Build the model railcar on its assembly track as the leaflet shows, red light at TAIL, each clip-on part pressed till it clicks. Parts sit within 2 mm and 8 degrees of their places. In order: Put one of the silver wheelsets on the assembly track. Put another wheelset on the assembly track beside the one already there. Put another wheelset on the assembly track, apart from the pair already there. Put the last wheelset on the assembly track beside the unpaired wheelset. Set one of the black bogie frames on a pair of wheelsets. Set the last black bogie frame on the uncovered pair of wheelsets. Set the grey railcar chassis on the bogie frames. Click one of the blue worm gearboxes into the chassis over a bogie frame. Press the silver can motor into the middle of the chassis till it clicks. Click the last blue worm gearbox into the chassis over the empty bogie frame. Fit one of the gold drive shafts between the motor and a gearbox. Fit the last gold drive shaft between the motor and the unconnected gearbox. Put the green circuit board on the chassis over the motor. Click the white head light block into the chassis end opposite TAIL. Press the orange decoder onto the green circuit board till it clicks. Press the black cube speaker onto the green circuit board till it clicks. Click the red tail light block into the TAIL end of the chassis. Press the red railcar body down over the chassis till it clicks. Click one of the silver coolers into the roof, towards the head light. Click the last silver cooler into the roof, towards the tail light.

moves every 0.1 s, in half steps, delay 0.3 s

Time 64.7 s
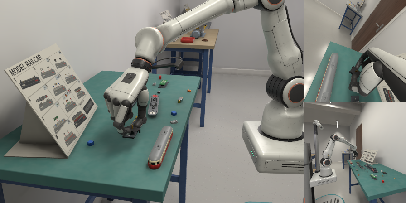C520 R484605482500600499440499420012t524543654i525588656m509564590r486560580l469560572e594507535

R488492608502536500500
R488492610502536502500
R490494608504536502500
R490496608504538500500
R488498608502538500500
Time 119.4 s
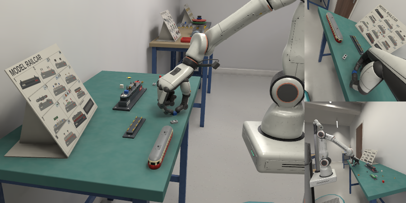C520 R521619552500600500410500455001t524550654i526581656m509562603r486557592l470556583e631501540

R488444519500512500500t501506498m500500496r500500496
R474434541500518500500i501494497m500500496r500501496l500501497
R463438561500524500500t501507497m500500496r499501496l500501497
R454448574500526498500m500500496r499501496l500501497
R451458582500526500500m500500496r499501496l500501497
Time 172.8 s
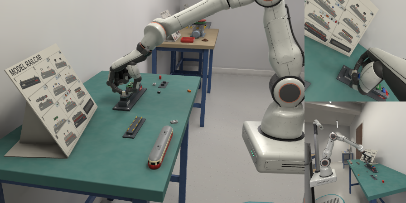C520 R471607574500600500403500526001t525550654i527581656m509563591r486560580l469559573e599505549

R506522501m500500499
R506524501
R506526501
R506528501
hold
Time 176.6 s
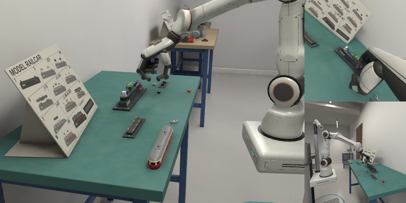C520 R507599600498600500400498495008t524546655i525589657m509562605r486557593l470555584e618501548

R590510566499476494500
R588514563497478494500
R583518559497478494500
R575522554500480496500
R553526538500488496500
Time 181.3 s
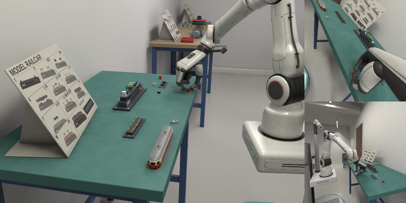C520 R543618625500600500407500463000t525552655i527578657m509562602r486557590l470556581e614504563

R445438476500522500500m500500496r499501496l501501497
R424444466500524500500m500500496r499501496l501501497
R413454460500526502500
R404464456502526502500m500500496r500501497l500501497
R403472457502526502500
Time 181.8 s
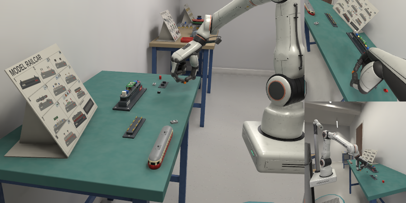C520 R532605620501600500403501477000t524553655i527578657m509562595r486558584l470558576e617502554

R401478457500528504500m500501497r500502498l500501498
R401484457500528504500
R398488455502528504500m500502498r499502498l500501499
R398492455502526504500
R402496455503526506500
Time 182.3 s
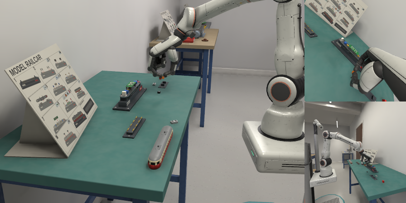C520 R509598610502600499400502500000t524553655i527578657m509562590r486559581l469559573e616502551

R409500458503524506500
R421502463500518504500
R443508474500510504500
R468508487502504504500
R487504495
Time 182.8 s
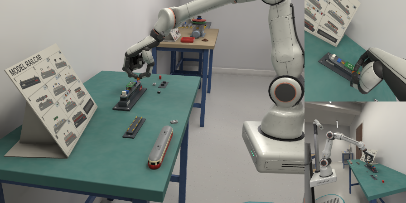C520 R481597597501600500403501525000t524553655i527578657m509564589r485560580l469560572e604504552

R500500498500500502500
hold
hold
R502498502
hold
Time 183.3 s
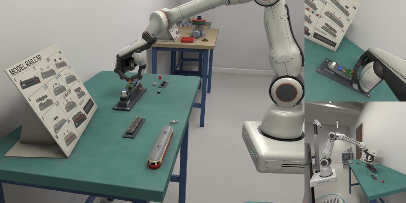C520 R476599595500600500404500527000t524553655i527578657m509564589r485560580l469560572e601505553

hold
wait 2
R502504500
R502508500
R502510500
R500510500
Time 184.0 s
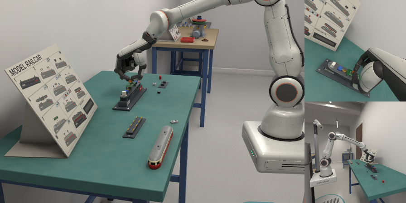C520 R477599595500600500404500527000t524553655i527578657m509564589r485560580l469560572e601505553

R502508500
R502506500
hold
hold
hold
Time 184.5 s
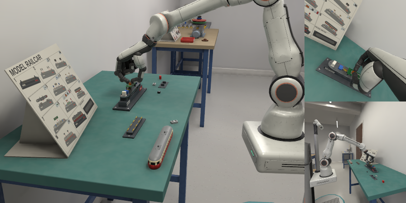C520 R476602596500600500404500527000t524553655i527578657m509564589r485560580l469560572e600505553

R502500500t502512494i502488493m500499502r500500501l501499501
R502502500t503520490i503482489r500500502
R504504500t504523487i504478486m500500501r500501501
R504508500t504524487r500501499
R504514500i504478485m500501499l500500499
R504518502
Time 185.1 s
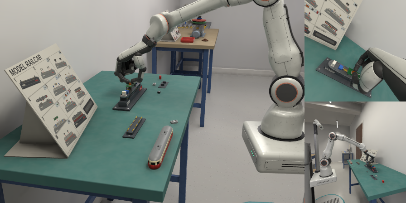C520 R476602596500600500404500527000t524553655i527578657m509563591r486560581l469559573e600505553

R506522501m500500499
R506524501
R506526501
R506528501
hold
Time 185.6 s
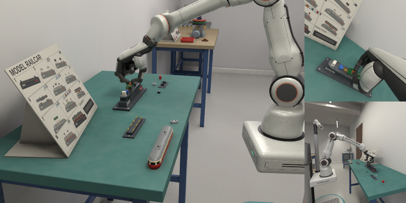C520 R476602596499600500404499527000t524553654i526578657m509564590r486561580l469559573e600505553

hold
R504520500
R502512500
R502508500
R502504502
R500502502
Rt503518491i504482490
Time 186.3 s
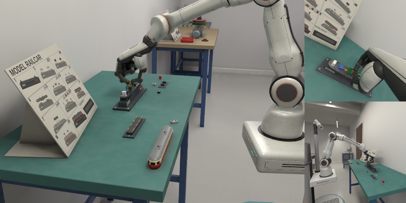C520 R477603596499600500404499527000t524553654i526578657m509564589r486561580l469559572e600505553

R502502500t501506497i501494497
R502502500t500499500i500501500
Rt500498500
Rt500497500i500503500
Rt500497500i500503500
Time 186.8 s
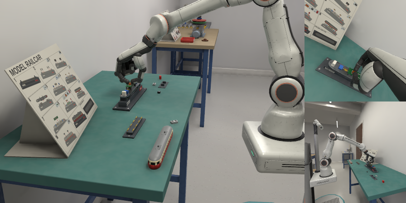C520 R476602596500600500404500527000t523553655i526578658m509564589r486561580l469559572e600505553

Rt500495500i499507500m500499503r500499502l500499502
Rm500499508r500498506l500500504
Rt501499500m500497510r500498505l501498504
Rt501500500i500501499m500499510r500498510l502498508
R504496502m500500503r500499507
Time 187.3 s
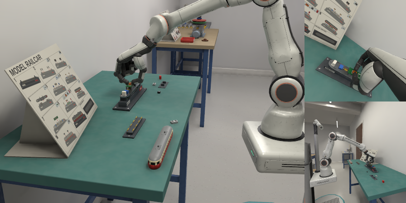C520 R476603596500600500404500527002t523549654i526582657m509563590r486560580l468559573e600505553

R513486509m500500503r500499506l500500504
R526476519500502500500t500497500i500502500m500500503r500500503l500500503
R546476533500506500500t500496500i499503500m500500503
R561482545500508500500m500501503
R573490554500508500500m500501502l501499501
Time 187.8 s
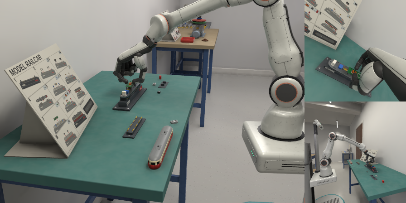C520 R478601597500600500404500527005t524547654i525586656m509561601r486557592l469556582e602505553

R573496556500508500500
R575506558500508498500
R575514556500508498500
R566524551500508498500
R553530540502508498500
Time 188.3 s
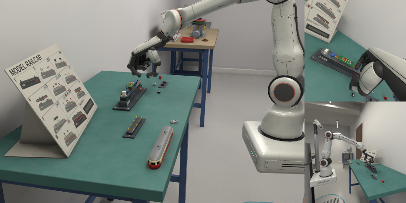C520 R493598609499600500406499533011t524543654i525590657m509562605r486557593l470555584e611502551

R535532524
R519530512
R507516505
R502506502
hold
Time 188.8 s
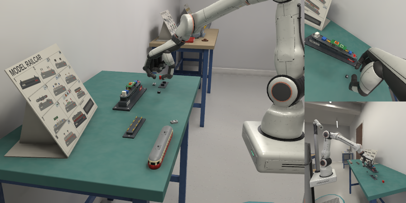C520 R509605621499600500408499539011t524543654i525590657m509562605r486557593l470555584e615502551

hold
hold
hold
R500498498
hold
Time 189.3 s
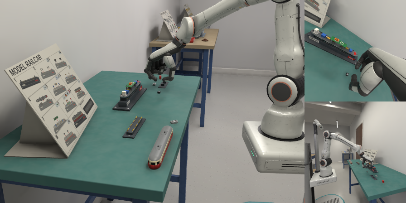C520 R509607621500600500408500539011t524543654i525590657m509562605r486557593l470555584e614502552

R500500498
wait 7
R497512492500498500500
R494526485500496500500
R497534488500496500500
R500534496
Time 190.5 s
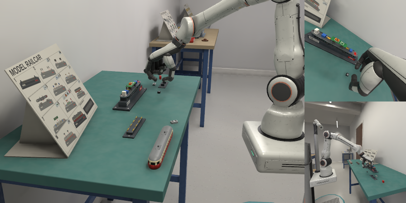C520 R509607621500600501408500539011t524543654i525590657m509562605r486557593l470555584e614502552

R502532500
R502526500
R502518500
R502512498
R500508498
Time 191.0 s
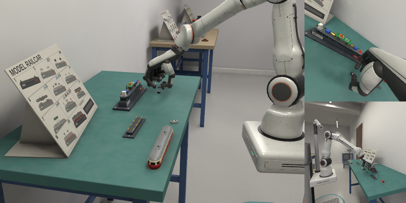C520 R508616619500600500407500537011t524543654i525590657m509562605r486557593l470555584e611503554

R500506500
hold
hold
hold
Rt500506500i501495500
